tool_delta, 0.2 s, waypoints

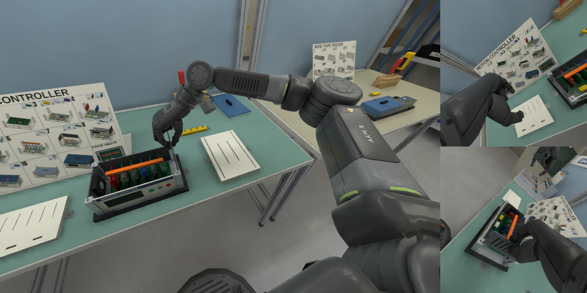R -145 346 360, -7 100 -1, -93 -7 -37, 0, tips 15 41 124, 24 54 125, 7 54 124, -10 42 56, -22 42 51. L -474 232 173, 0 100 0, 40 0 -92, 30, tips 15 -15 124, 15 -78 126, 6 -44 74, -10 -40 66, -22 -38 59. Base. Camera 504, 2 70 71, 100 -2 0

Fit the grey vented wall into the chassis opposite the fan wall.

R500499503t503519492i497490496m499490495r500500500l501500501 L500500500500500500499t500501500i500500500m500500499r500500500l501500500 B500500500
